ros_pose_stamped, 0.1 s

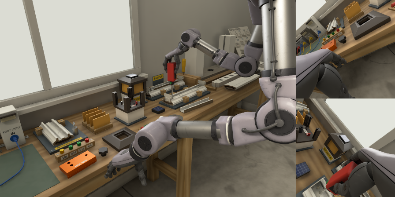R 504 -273 955, 4 -6 -100, 99 12 3, 36, tips 23 22 124, 23 73 126, 5 73 125, -13 68 121, -32 67 110. L 356 355 745, 0 0 -100, -100 0 0, 96, tips 15 12 123, 26 -105 124, 5 -106 125, -16 -106 122, -40 -102 103. Base. Camera -19 795 1264, 50 -78 -37, -85 -53 -4
right_pose: {position: {x: 0.5041, y: -0.2732, z: 0.9555}, orientation: {x: 0.664, y: 0.747, z: -0.009, w: 0.033}}
right_gripper: {position: 0.0358}
right_thumb: {thumb_x: 0.0232, thumb_y: 0.0220, thumb_z: 0.1241}
right_index: {index_x: 0.0228, index_y: 0.0730, index_z: 0.1257}
right_middle: {middle_x: 0.0050, middle_y: 0.0725, middle_z: 0.1254}
right_ring: {ring_x: -0.0127, ring_y: 0.0682, ring_z: 0.1205}
right_little: {little_x: -0.0322, little_y: 0.0670, little_z: 0.1098}
left_pose: {position: {x: 0.3561, y: 0.3550, z: 0.7451}, orientation: {x: 0.707, y: -0.707, z: 0.000, w: 0.000}}
left_gripper: {position: 0.0960}
left_thumb: {thumb_x: 0.0150, thumb_y: 0.0120, thumb_z: 0.1231}
left_index: {index_x: 0.0259, index_y: -0.1054, index_z: 0.1244}
left_middle: {middle_x: 0.0050, middle_y: -0.1062, middle_z: 0.1253}
left_ring: {ring_x: -0.0161, ring_y: -0.1063, ring_z: 0.1217}
left_little: {little_x: -0.0397, little_y: -0.1020, little_z: 0.1032}
base: {forward: 0.0000, left: 0.0000, turn_left: 0.000}

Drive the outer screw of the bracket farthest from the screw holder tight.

right_pose: {position: {x: 0.5044, y: -0.2731, z: 0.9615}, orientation: {x: 0.611, y: 0.791, z: -0.004, w: 0.039}}
right_gripper: {position: 0.0202}
right_thumb: {thumb_x: 0.0310, thumb_y: 0.0533, thumb_z: 0.1131}
right_index: {index_x: 0.0207, index_y: 0.0543, index_z: 0.1206}
right_middle: {middle_x: 0.0040, middle_y: 0.0638, middle_z: 0.1224}
right_ring: {ring_x: -0.0128, ring_y: 0.0635, ring_z: 0.1190}
right_little: {little_x: -0.0319, little_y: 0.0669, little_z: 0.1098}
left_pose: {position: {x: 0.3563, y: 0.3552, z: 0.7451}, orientation: {x: 0.707, y: -0.707, z: 0.000, w: 0.000}}
base: {forward: -0.0001, left: 0.0000, turn_left: 0.000}
